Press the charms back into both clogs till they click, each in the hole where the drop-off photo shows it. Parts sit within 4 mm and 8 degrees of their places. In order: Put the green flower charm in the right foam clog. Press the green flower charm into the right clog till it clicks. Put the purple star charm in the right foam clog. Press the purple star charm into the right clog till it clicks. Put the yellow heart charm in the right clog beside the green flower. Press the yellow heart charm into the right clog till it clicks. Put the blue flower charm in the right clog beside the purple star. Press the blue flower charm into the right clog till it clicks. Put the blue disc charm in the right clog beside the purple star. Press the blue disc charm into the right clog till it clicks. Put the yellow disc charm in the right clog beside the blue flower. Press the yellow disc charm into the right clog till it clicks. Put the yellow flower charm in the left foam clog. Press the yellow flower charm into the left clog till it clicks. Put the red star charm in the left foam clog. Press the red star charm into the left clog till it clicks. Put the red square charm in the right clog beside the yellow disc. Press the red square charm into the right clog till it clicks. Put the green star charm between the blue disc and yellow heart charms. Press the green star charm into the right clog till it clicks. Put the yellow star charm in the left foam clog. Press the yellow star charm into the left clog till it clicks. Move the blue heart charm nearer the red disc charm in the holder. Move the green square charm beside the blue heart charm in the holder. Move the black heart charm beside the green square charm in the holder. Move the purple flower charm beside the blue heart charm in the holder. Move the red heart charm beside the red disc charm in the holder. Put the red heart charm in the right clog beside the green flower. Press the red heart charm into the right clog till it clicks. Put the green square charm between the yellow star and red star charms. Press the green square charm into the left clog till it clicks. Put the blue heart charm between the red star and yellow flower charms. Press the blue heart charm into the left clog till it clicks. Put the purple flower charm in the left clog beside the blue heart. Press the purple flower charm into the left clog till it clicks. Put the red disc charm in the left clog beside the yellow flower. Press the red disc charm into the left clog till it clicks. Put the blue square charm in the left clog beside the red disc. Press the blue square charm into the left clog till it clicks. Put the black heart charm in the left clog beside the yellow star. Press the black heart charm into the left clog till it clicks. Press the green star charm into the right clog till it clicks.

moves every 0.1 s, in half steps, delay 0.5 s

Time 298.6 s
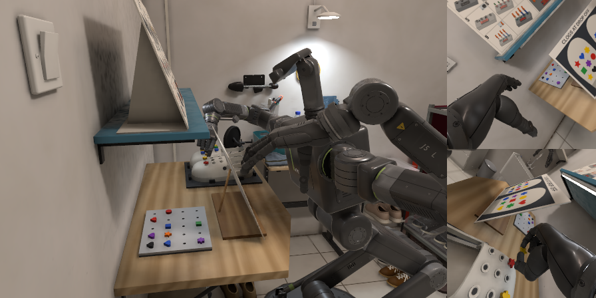C517 R485601546480596483507484402002t518534606i518558607m507544567r490541559l478540554e541576630 L525562393474596509591528470096t515512623i521394624m504394625r487393622l472396602e617571366

hold
hold
hold
hold
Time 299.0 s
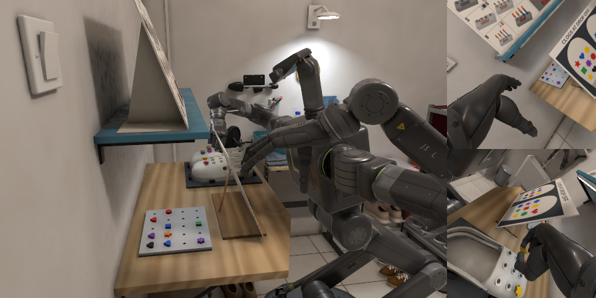C517 R495599551489599495514496401002t518534606i518558607m507544567r490541559l478540554e543576630 L525562393474596509591528470096t515512623i521394624m504394625r487393622l472396602e617571366

hold
R499500498
hold
hold
hold
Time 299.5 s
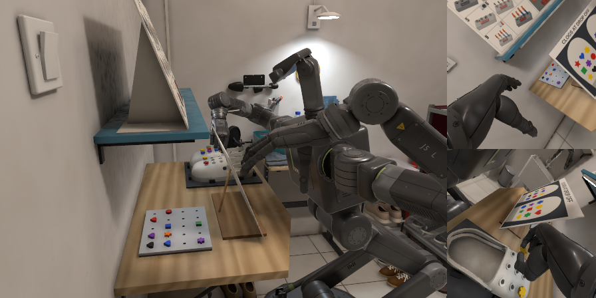C517 R497600551490599497515498401002t518534606i518558607m507544567r490541559l478540554e543576630 L525562393474596509591528470096t515512623i521394624m504394625r487393622l472396602e617571366

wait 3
R500520500
R500538500501498502500
R501538502
R501524502
R498514501
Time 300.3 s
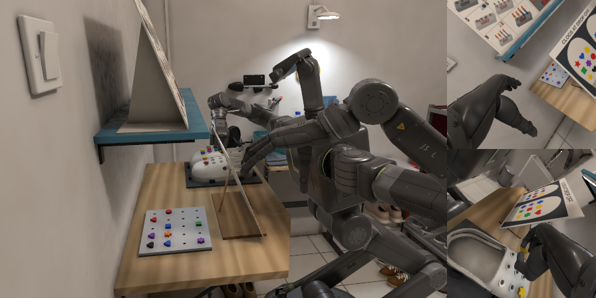C517 R497600551490599497515498401002t518534606i518558607m507544567r490541559l478540554e543576630 L525562393474596509591528470096t515512623i521394624m504394625r487393622l472396602e617571366

R500510500
R500506500
hold
hold
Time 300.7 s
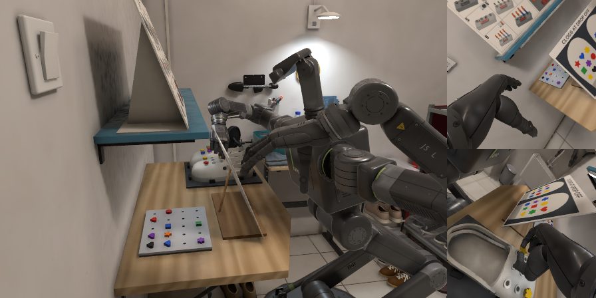C517 R497606551490599497516499401002t518534606i518558607m507544567r490541559l478540554e545575631 L525562393474596509591528470096t515512623i521394624m504394625r487393622l472396602e617571366

hold
R500502500t500501500i500499500
R500504500t500500499i500499500
Rt500499500i500501500
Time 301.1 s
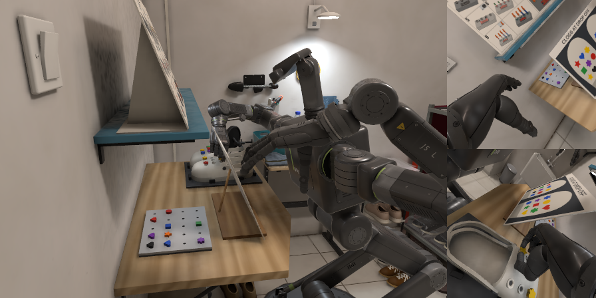C517 R497608551490599497516499401002t518534606i518558607m507544567r490541559l478540554e545575631 L525562393474596509591528470096t515512623i521394624m504394625r487393622l472396602e617571366

R500498500499502498500t500498500i500502500
R500484500499514496500t500497501i500503500
R498470501499528491500t500496500i499503500
R498472501498534489500t500494500i499507500m500500503r500500502l500500502
R498482501497536488500m500500505r500500503l501499504
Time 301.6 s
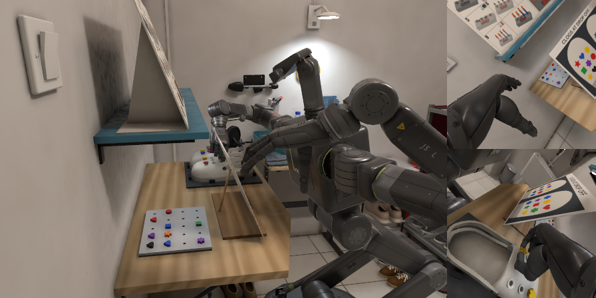C517 R497608551489599497516499401002t518534606i518558608m507544567r490541559l478540554e546575631 L525562393474596509591528470096t515512623i521394624m504394625r487393622l472396602e617571366

R498492501495536489500m500500505r500500503e518502505
R498498501495536489500i500502500m500500504l501499503
R495500492495536489500r500500502
R492500481494534487500r500500502l500500502
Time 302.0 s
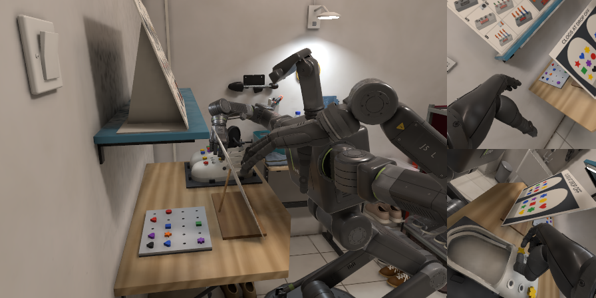C517 R497605551493600497504498400008t518530606i518561608m507544567r490541559l478540554e547575631 L525562393474596509591528470096t515512623i521394624m504394625r487393622l472396602e617571366

R489500476493534490500m500500501
R486500478493532493500r500499501
R488502486494522494500r500499501
R496504493
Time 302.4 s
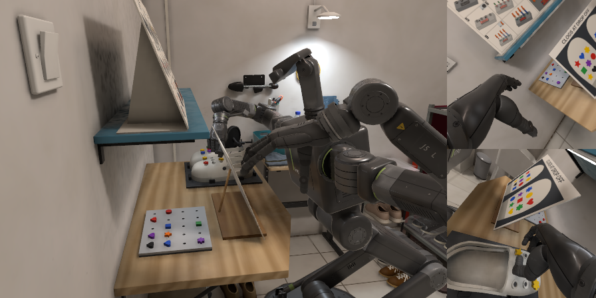C517 R496604551499600495482495402014t518526606i517567608m507543572r490541563l479539558e550575631 L525562393474596509591528470096t515512623i521394624m504394625r487393622l472396602e617571366

R500508500500502500500
R501508502r500500501
R500510500
R500516500
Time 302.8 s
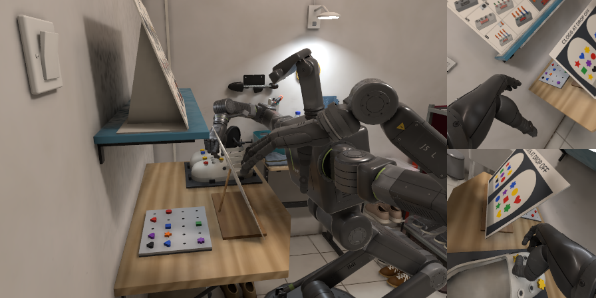C517 R494604546506599490457493410015t518526606i517567608m507543574r490541565l478539560e549575631 L525562393474596509591528470096t515512623i521394624m504394625r487393622l472396602e617571366

R500528500
R500542500
R500540500
R499536498t499498505
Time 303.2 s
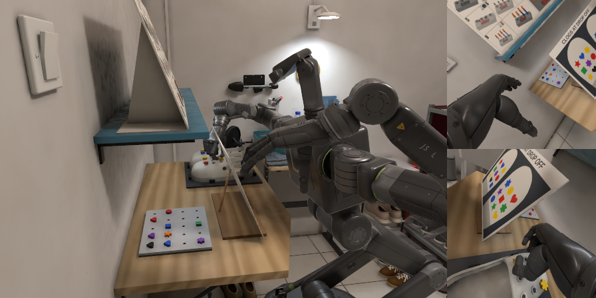C517 R494605546506599489455493411015t518526606i517567608m507543574r490540566l478539560e549575631 L525562393474596509591528470096t515512623i521394624m504394625r487393622l472396602e617571366

Rt499496507
Rt499495508
Rt499495509
Rt498494510 Lm500501500
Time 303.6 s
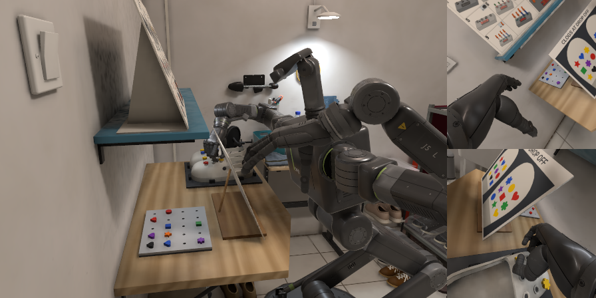C517 R494608547505599490454493411012t518529601i517567608m507543574r490540566l478539560e550575632 L526561393473596509591528470096t515512623i521394624m504394625r487393622l472396602e617571366

Rt498493510 Li498500500m500515500r500508501l500501501
Rt498492511 Li496500500m500547485r500538496l502520507
Rt498491511 Li495500500m501555465r502563471l505552498
Lm502541453r502553450l507562471
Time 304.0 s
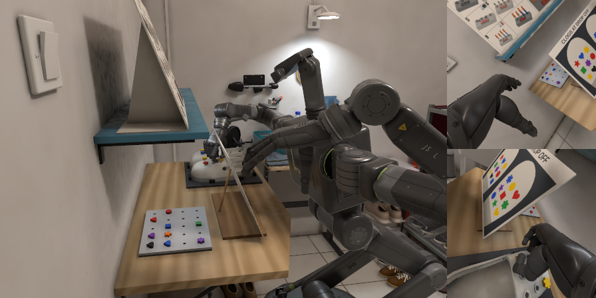C517 R494608546505599491454494411011t518529600i517567608m507543574r490540566l478539560e549575631 L526562393473596509591528470096t515512623i521394624m504394625r487393622l472396602e617571366

Rt498490511 Li498500500m502517464r502526452l505541452
Lm501505483r501505473l502514462
Rt498490511 Lm501502495l500500483
Rt498489511
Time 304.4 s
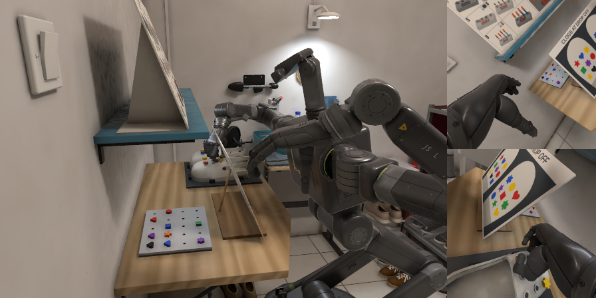C517 R494607546505599491454494411011t517529601i517567608m507543574r490540566l478539560e549575631 L526562393473596509591528470081t515512623i517394624m504439610r487434616l474420609e617571366

R500526500 L487506506502502499500t500495501i500505501m500500499r500499498l501499497
R500504500t497489511 L473520510503506501500t500489501i500511501
R498486501t498488510 L461534514506512501500t500488501i500512501
R498476501t498488508 L456542517506514501500t500489499i500513495
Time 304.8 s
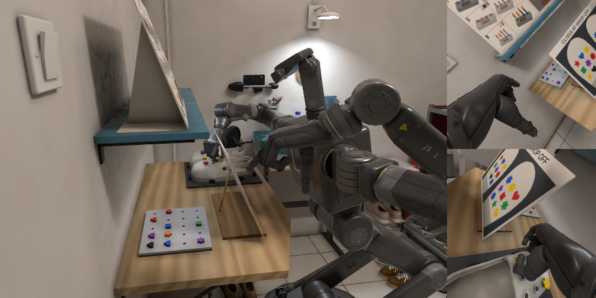C517 R494607546505599491454494411012t517528602i517567608m507543574r490540566l478539560e549575631 L526562393473596509591528470072t515512623i516395624m506456575r490460568l478462562e617571366

R501472504t498490504 L453548519507514500500t500489494i500513487
R501470502t500500499 L451554520508516502500t500488486i500513483
R502478499t502507494 L448558520507516500500t501489484i501510488
Rt502509494 L444558520507516500500t501491488
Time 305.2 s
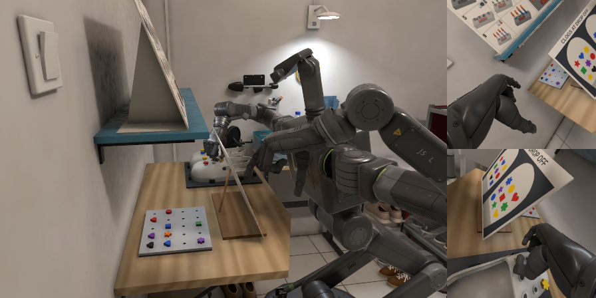C517 R494605546506599491455494411015t517526610i517567608m507543574r490540566l478539560e548575631 L522566394474596512590529467057t515502624i516405625m506456574r490459566l479461559e616572365

L440558522506514498500
Rt501503498 L440556522505514497500i500503500
Rt500501499 L440554525504512495500t500498500i500501500
L440552525503512493500t500491498i501508497m500500499r500500499l500500499
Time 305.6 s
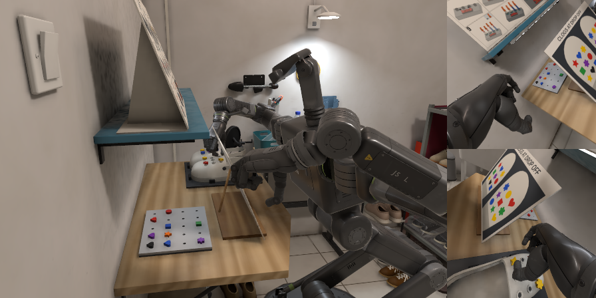C517 R494601546506599490455493411022t515518612i517567608m507543574r490540566l478539560e548575631 L513575398475595519586531460035t516488615i516421610m506456574r490459566l479461559e613572364

L438550526501510494500t500498500i500501500m500500501r500500501l500500501
L438550526498510494500t500495499i501506499m500500499r500501500l500500499
L438548529498508494500t500502500i499497501m500500501r500500501l500500501
L438548533496506493500t500501500
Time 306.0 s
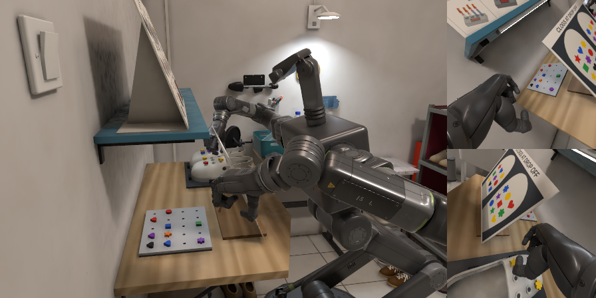C517 R494600546506599489455493411014t517526607i517567608m507543574r490540566l478539560e547575631 L502586403479595525582531452026t516482607i516426608m506456574r490459566l479461559e603574361

L439544535495504492500
L440542537492504491500e418518513
L443540540490502492500
R501498502 L445542543488502493500
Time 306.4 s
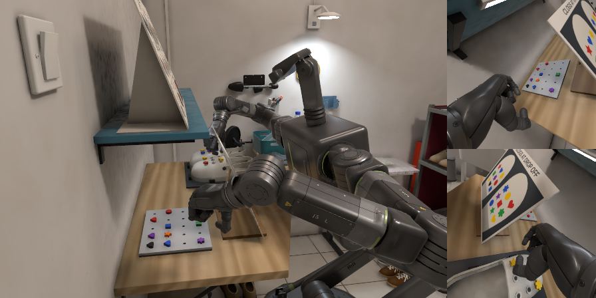C517 R494600546506599489455493411014t517526607i517567608m507543574r490540566l478539560e547575631 L488598409486595527580527446018t516476606i517431607m506456574r490460566l479461559e583582359

L448540548487500494500
L450538552485498495500
L459534554483496497500
L465532549482494498500
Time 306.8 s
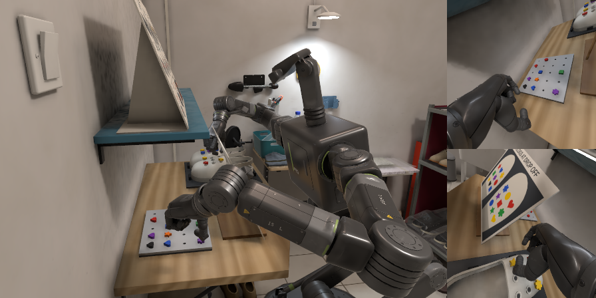C517 R494600546506599489455493411014t517526607i517567608m507543574r490540566l478539560e547575631 L475607416493597522579519442021t516478606i517428607m506456575r490460566l479461560e566586362

L474528544484496498500
L479528538487496499500
L484526530490498499500
L490524521493498500500e478500514
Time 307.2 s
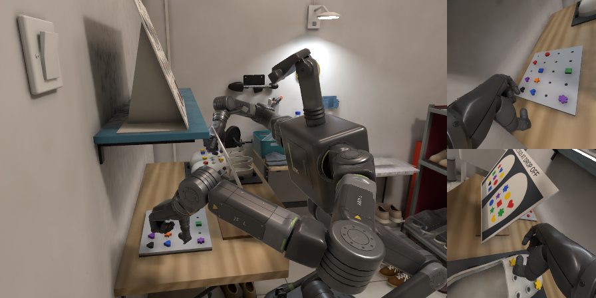C517 R494600546506599489455493411014t517526607i517567608m507543574r490540566l478539560e547575631 L466615424497599514580511441021t516478606i517428607m506456575r490460566l479461560e554588366

L493518512496498501500
hold
hold
hold
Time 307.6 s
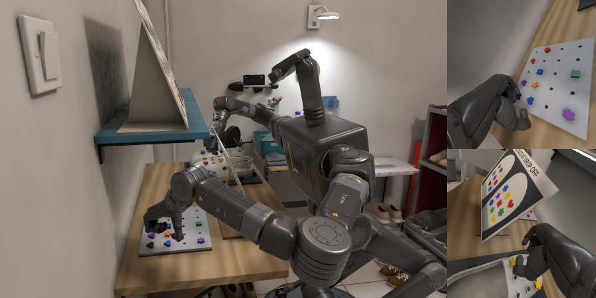C517 R494600546506599489455493411014t517526607i517567608m507543574r490540566l478539560e548575631 L460622433499600503582503443021t516478606i517428607m506456575r490460566l479461560e542589373

hold
hold
R503498498 L503498498
hold
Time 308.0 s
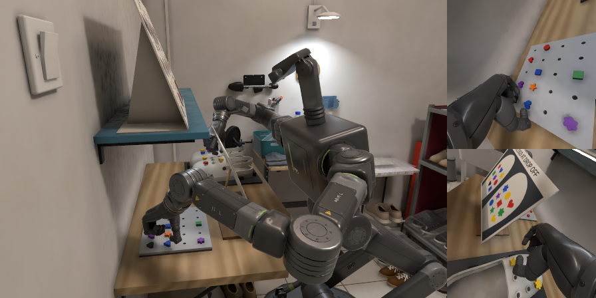C517 R494600546506599489455493411014t517526607i517567608m507543574r490540566l478539560e548575631 L459624435499600501583501444021t516478606i517428607m506456575r490460566l479461560e540589374

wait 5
L508502497
L512504497
hold
hold
hold
L502514499t500498500i500503500
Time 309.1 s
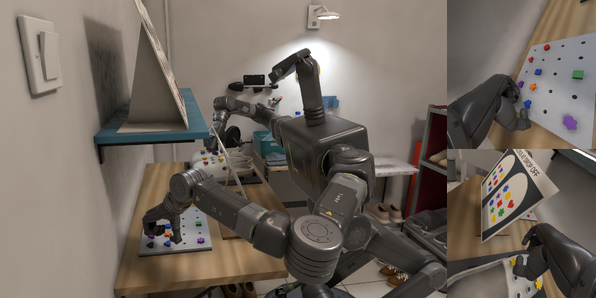C517 R494600546506599489455493411014t517526607i517567608m507543574r490540566l478539560e548575631 L459624435499600501583502444021t516478606i517428607m506456575r490460566l479461560e541589373

L502528499t501496500i501505500
L502528499t501496500
L502512499t501497500i501505500
L502502499t500498500i500505500
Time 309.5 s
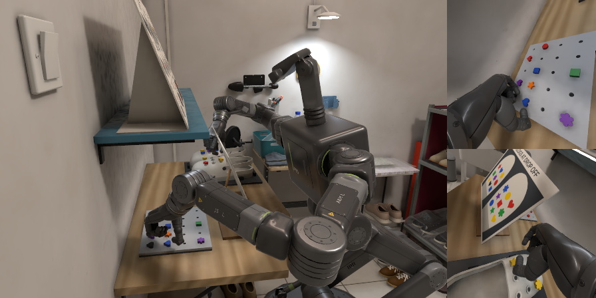C517 R494600546506599489455493411014t517526607i517567608m507543574r490540566l478539560e548575631 L461625434499600501583502444021t516478606i517428607m506456575r490460566l479461560e542590373

Lt500498500
Lt500498500i500505500
Lt500497500i500505500
Lt500497500
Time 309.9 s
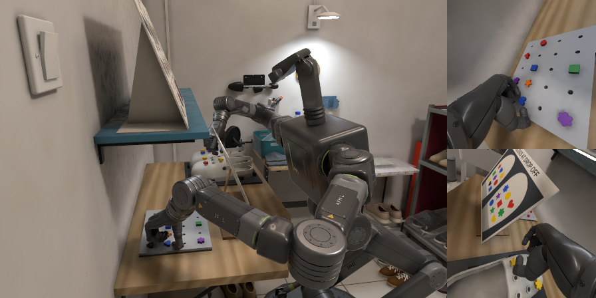C517 R494600546506599489455493411014t517526607i517567608m507543574r490540566l478539560e548575631 L461629434499600501583501444016t517475606i517432607m506456575r490460566l479461560e542592373

Lt500496500i500499500
Lt500496500i500499500
Lt500500499i500502499m500500499l500500499
Lt501500499i501505498m500500497r500500497l500500497
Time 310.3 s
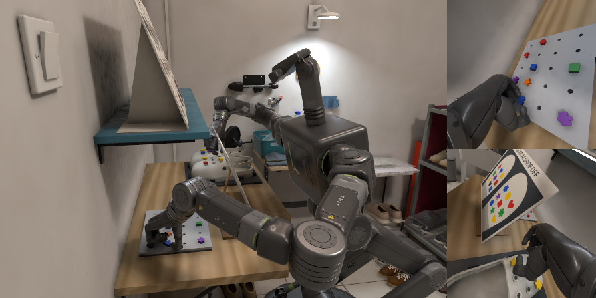C517 R494600546506599489455493411014t517526607i517567608m507543574r490540566l478539560e548575631 L461630434499600501583502444011t517472606i518437608m506456575r490460566l479461560e543592373

Ll501500497
Lt501498500m500500497r500500497
Lt500498499m500500497r500500497l501499498
L503490501m500500497l500500498
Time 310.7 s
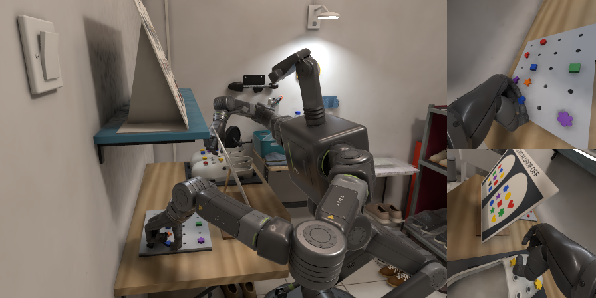C517 R494600546506599489455493411014t517526607i517567608m507543574r490540566l478539560e548575631 L461630434499600501583502444007t517468606i518438608m506456575r490460566l479461560e543592373

L503482501m500500497r500500497l500500498
L503472505500506500500i500504499m500500497r500499498l500499498
L505468511498514501500
L507472522499524503500
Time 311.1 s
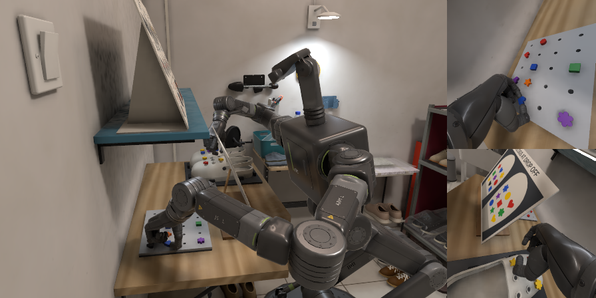C517 R494600546506599489455493411014t517526607i517567608m507543574r490540566l478539560e548575631 L460630434499600501583502444007t518469606i518439608m506456571r490460563l479461557e542592373

L509480528498532504500
L511488531498536504500
L511490531498538504500
L510494534499538503500
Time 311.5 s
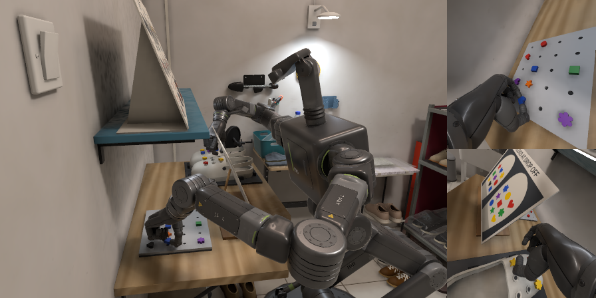C517 R494600546506599489455493411014t517526607i517567608m507543574r490540566l478539560e548575631 L461627435499600501582501443006t518469606i518439608m506456568r490460560l479460555e542591373

L509496532499538503500
L510496534499538503500e476500518
L509496532501538502500e474498519
L509498535500538500500
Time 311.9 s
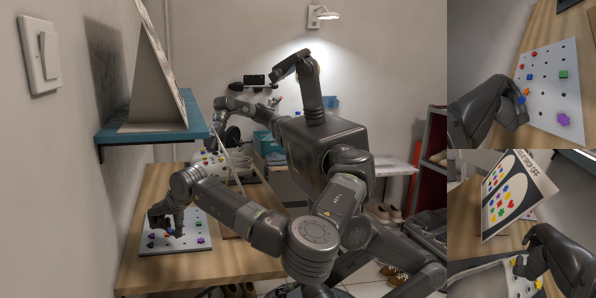C517 R494600546506599489455493411014t517526607i517567608m507543574r490540566l478539560e548575631 L462623440497600500569502428006t518469606i518439608m506456567r490459560l479459554e539590375

L509500535500538500500
L507498536500538500500
L509498535500538500500
L506498534499538498500
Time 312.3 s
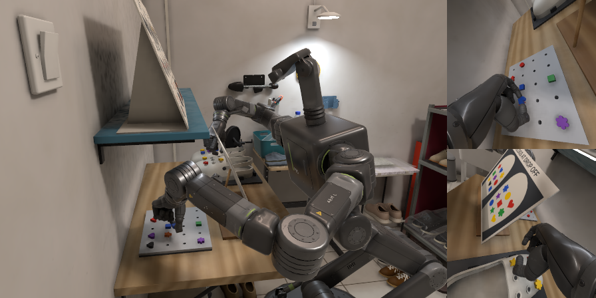C517 R494600546506599489455493411014t517526607i517567608m507543574r490540566l478539560e548575631 L464622448494600500544503410006t518469606i518439608m506456567r490459560l479459554e534591379

L506498534499538498500
L504496536501538497500
L503494534501538497500
L503494534498536497500t499499500i501504498r500499499
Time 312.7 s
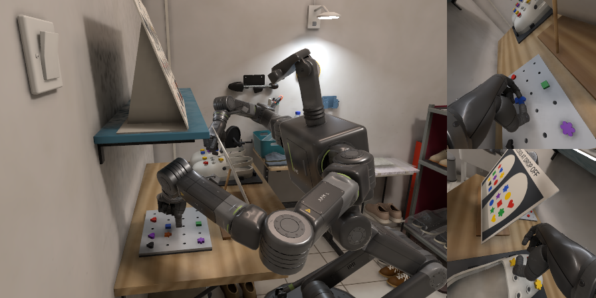C517 R494600546506599489455493411014t517526607i517567608m507543574r490540566l478539560e548575631 L465622455495600502519503402006t518469606i518439608m506456567r490459560l479459554e528592384

L504494531498534497500
L504496528498532497500
L503500522499528498500e475490538
L502504518499520498500
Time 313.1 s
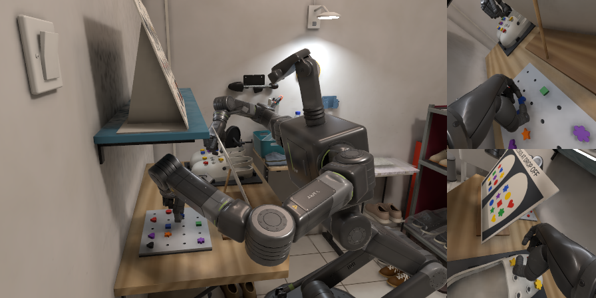C517 R494600546506599489455493411014t517526607i517567608m507543574r490540566l478539560e548575631 L466622462497600503492503400006t518469606i518439608m506456567r490459560l479459554e520592393

L502506511499514498500
L502504506
hold
hold
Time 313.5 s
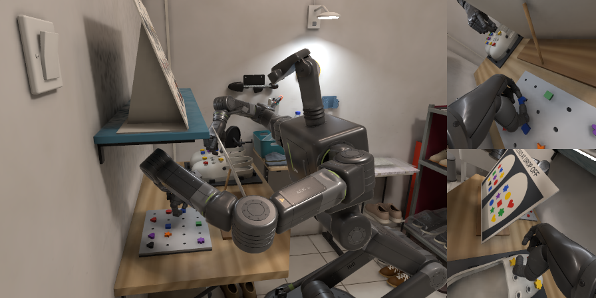C517 R494600546506599489455493411014t517526607i517567608m507543574r490540566l478539560e548575631 L466622469500600502469502405006t517469607i518439608m506456567r490458559l479459554e514591402

hold
hold
hold
hold
